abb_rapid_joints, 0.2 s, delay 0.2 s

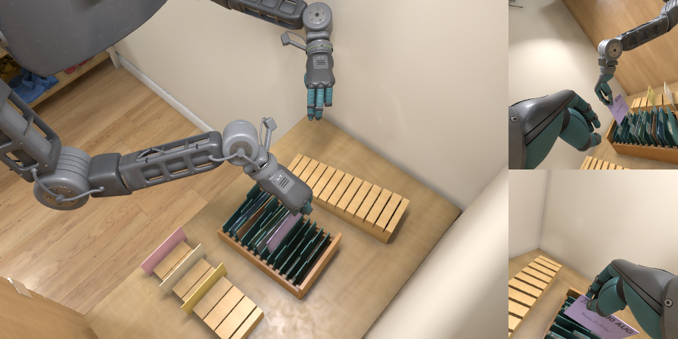R joints 12 2 -53 93 -18 -68 56, 449 95 245, 6 13 -99, 100 7 7, 0, tips 15 41 124, 23 53 125, 6 53 125, -10 42 56. L joints -36 12 25 117 90 -63 -80, 331 287 292, 35 -37 -86, -60 62 -51, 8, tips 15 -35 124, 24 -58 125, 6 -58 125, -10 -40 66. Torso joints 749. Base. Camera 693 -222 1063, -40 33 -86, 71 70 -7
T_ROB_R: MoveAbsJ [11.8,1.9,-53.4,93.0,-17.8,-67.5,56.3], vmax, fine, tool0;
T_ROB_R: g_MoveTo 0.0;
T_ROB_R: Set_thumb [14.6,40.5,124.1];
T_ROB_R: Set_index [23.3,53.2,125.3];
T_ROB_R: Set_middle [5.8,53.2,125.0];
T_ROB_R: Set_ring [-10.0,42.4,55.6];
T_ROB_L: MoveAbsJ [-36.1,12.4,24.6,117.4,89.9,-62.7,-80.4], vmax, fine, tool0;
T_ROB_L: g_MoveTo 8.1;
T_ROB_L: Set_thumb [14.8,-35.3,124.1];
T_ROB_L: Set_index [23.9,-58.3,125.0];
T_ROB_L: Set_middle [6.4,-58.5,125.0];
T_ROB_L: Set_ring [-9.8,-39.9,65.7];
Set_torso [748.8];
Set_base [0.0,0.0,0.0];

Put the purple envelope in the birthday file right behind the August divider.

T_ROB_R: MoveAbsJ [10.2,3.1,-53.1,90.9,-18.9,-61.4,59.0], vmax, fine, tool0;
T_ROB_R: Set_thumb [16.7,50.9,120.0];
T_ROB_R: Set_index [22.2,47.7,123.5];
T_ROB_R: Set_middle [5.5,48.1,122.1];
T_ROB_R: Set_ring [-10.0,42.4,55.5];
T_ROB_L: Set_thumb [14.8,-35.1,124.1];
T_ROB_L: Set_index [23.8,-58.0,124.9];
T_ROB_L: Set_middle [6.4,-58.0,124.9];
T_ROB_L: Set_ring [-9.8,-39.9,65.8];
Set_base [-0.2,0.0,0.0];
